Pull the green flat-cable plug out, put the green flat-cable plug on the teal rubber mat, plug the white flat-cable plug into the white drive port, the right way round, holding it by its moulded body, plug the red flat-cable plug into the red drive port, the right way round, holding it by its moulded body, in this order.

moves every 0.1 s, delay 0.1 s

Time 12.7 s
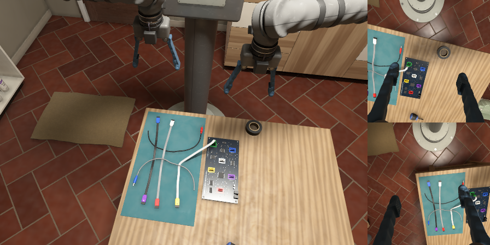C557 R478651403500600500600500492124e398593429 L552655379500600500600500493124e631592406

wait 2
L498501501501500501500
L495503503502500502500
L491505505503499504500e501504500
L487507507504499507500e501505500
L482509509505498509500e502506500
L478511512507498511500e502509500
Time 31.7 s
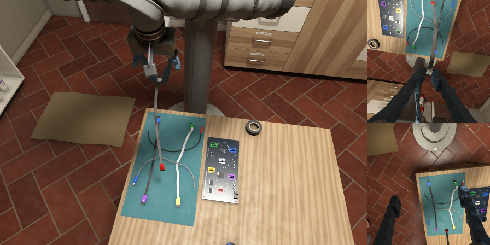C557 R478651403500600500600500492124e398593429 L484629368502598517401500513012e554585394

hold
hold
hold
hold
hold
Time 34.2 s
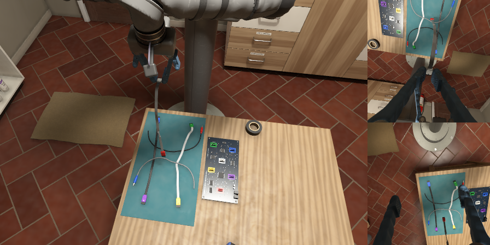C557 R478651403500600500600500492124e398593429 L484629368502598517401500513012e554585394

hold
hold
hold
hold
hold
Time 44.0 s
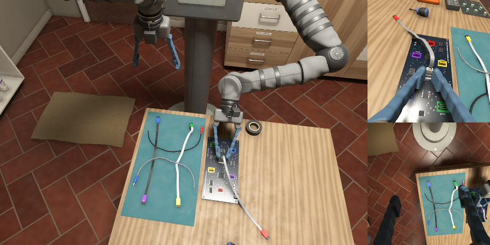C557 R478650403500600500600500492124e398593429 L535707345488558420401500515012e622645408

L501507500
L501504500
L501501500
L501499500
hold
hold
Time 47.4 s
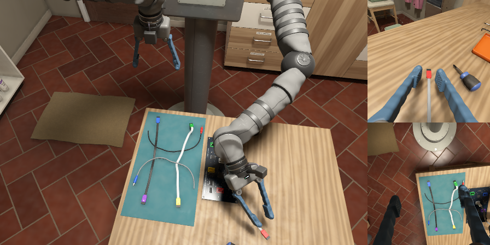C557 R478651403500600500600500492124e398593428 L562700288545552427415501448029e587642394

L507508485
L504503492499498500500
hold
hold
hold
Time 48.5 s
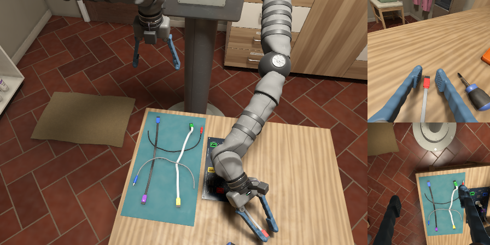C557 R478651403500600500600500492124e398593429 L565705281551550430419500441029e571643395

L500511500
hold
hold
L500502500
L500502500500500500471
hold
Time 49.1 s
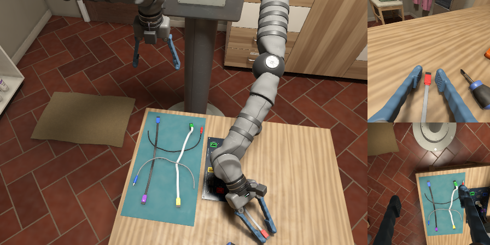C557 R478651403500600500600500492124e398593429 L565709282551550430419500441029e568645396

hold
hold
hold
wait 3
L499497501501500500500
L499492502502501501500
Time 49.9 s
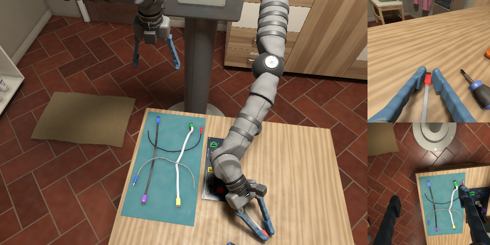C557 R478651403500600500600500492124e398593429 L565709281551550430419500441012e568645396

L497480503505504501500
L496467505509507502500
L493457507514510503500e551471489
L490450510517513504500
L487448514520515505500
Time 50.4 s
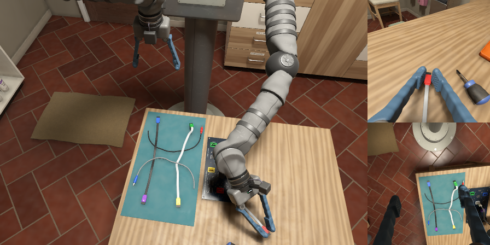C557 R478651403500600500600500492124e398593429 L563702283546556431416503446012e579641393

L483450518521516505500
L478454524521516505500
L474460529521516505500
L471471533521516505500
L470483534521516505500
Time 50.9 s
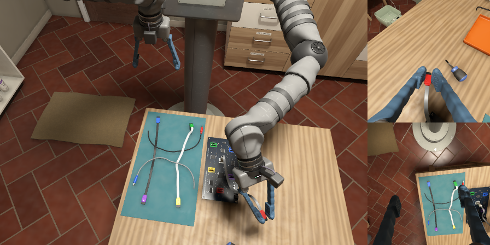C557 R478651403500600500600500492124e398593429 L557684290529575441406509466012e593629391

L471503533522516505500
L472520531522515505500
L473534530522515505500
L474541530521515505500
L472541532520516506500
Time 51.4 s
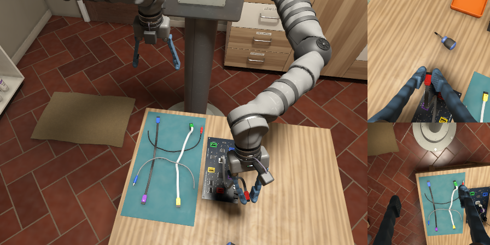C557 R478651403500600500600500492124e398593429 L546685302513591460401509489012e593627391

L471539534520516506500
L472534533519514505500
L474530531516512504500
L480523523512509503500
L487518516508506502500
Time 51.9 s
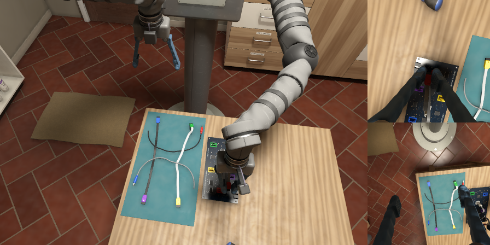C557 R478651403500600500600500492124e398593429 L535699315501599483401503510012e586633391

hold
L497506504
hold
hold
hold
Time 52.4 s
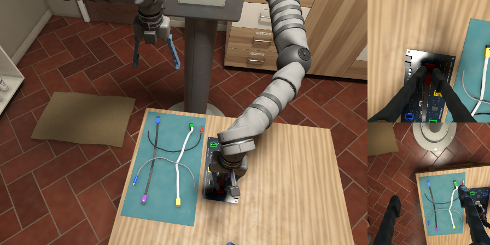C557 R478651403500600500600500492124e398593429 L532704319499600490401500515012e583635392

L500504499499500500500
L499507499498500501500
L499509498
L499509497
L499506495
L499503494
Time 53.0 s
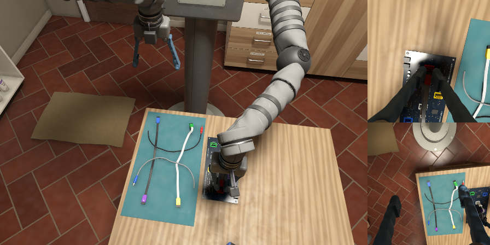C557 R478651403500600500600500492124e398593429 L532706318498599489401499515012e584636392

L499500493
L499499492
L499499493
L499499495
L499496496
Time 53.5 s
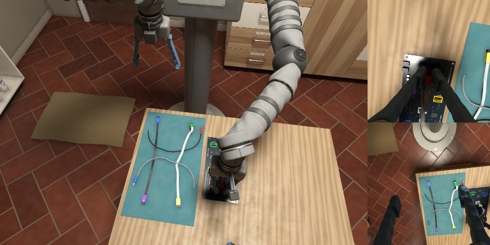C557 R478651403500600500600500492124e398593429 L531706316498599489401499515012e580636392

L499493496
L499491495
L499491495
L500494496
hold
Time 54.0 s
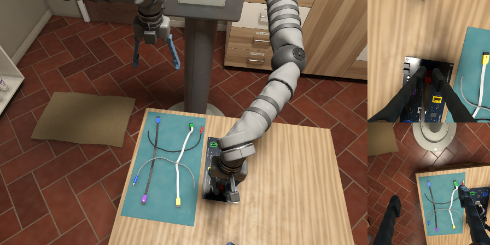C557 R478651403500600500600500492124e398593429 L531704314498599489401499515012e579634391

hold
hold
L499501500501500499500
L499503500502500499500
L499505500
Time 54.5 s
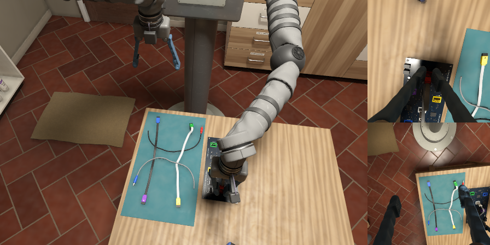C557 R478651403500600500600500492124e398593429 L531703314498599489401500515012e578634391

L500506499
L500507500
L500508500
L500508500
L500509501
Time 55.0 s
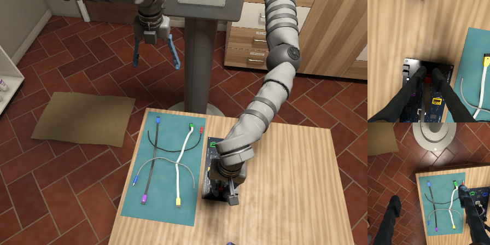C557 R478651403500600500600500492124e398593429 L531706314499600490401500515012e575634391

L500511501
L500512501
L500514501
L500514502
L501514502
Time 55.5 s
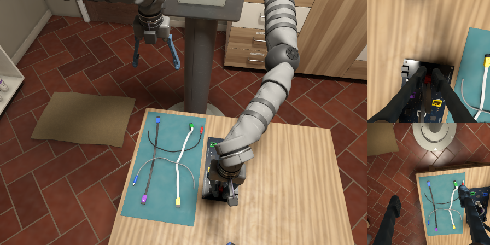C557 R478650403500600500600500492124e398593429 L531707313499600490401500515012e574634391

hold
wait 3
L500505502
L500501501
L500499501
L500498501
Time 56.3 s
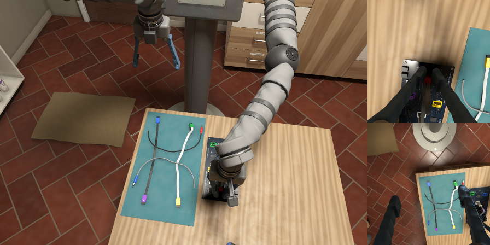C557 R478651403500600500600500492124e398593429 L531707313498599490401500515012e574635391

hold
hold
hold
L500498501501500500528
hold
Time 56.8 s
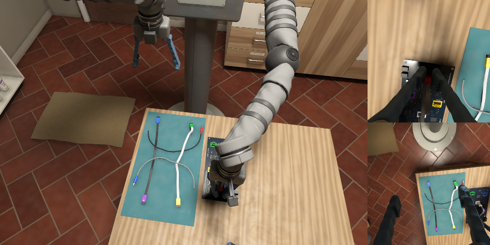C557 R478651403500600500600500492124e398593429 L531707313498599490401500515012e575635391

hold
hold
hold
hold
L500497500500500500530
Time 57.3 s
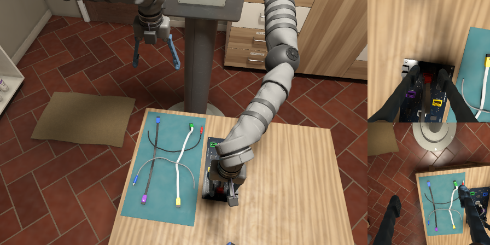C557 R478651403500600500600500492124e398593429 L531707314499600491401500515040e574634391

L500494500
L500485500501500499500
L500476500502500499500e499484496
L500464500503500499500
L500454500504500500500
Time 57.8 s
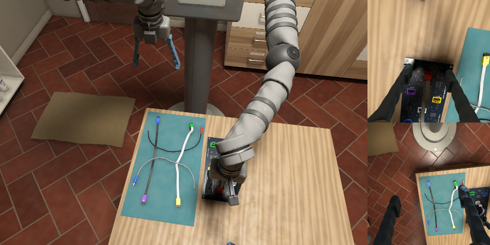C557 R478651403500600500600500492124e398593429 L531703314499600492401500515070e574632391

L501445501504500500500
L500439501504500500500
L500437501504500499500
L500439501505500499500
L500447501
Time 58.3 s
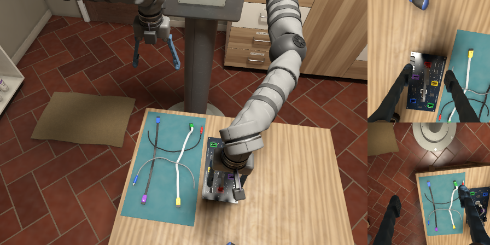C557 R478651403500600500600500492124e398593429 L531683314499600496401500515070e573622389

L500459501
L500473501502500499500
L500485500
hold
hold
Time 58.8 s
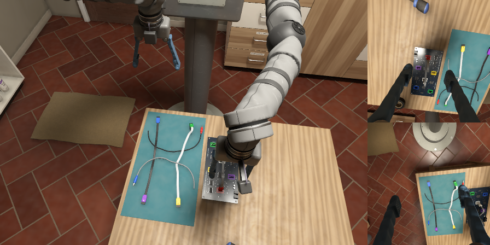C557 R478651403500600500600500492124e398593429 L531667314500600500401500515070e568612388

hold
hold
hold
hold
hold
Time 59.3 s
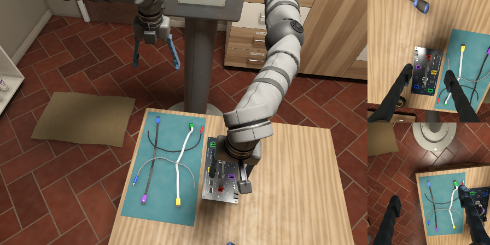C557 R478651403500600500600500492124e398593429 L531667314500600500401500515070e568611388

hold
hold
hold
hold
hold
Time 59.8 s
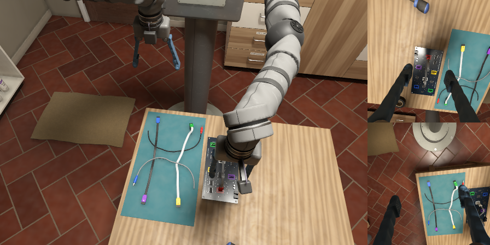C557 R478651403500600500600500492124e398593429 L531667314500600500401500515070e567611388

done
